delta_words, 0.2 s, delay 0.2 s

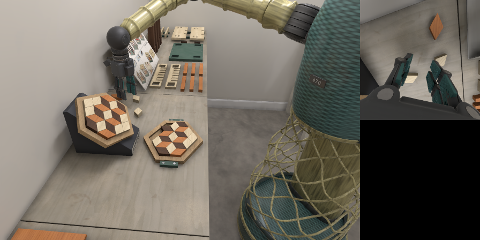R -230 508 914, 1 100 -1, 62 0 79, 45. Base. Camera 584, 0 58 81, 100 0 0

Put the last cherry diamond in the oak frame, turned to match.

R left 59 down 7 away 62 cw 11 tipleft 1
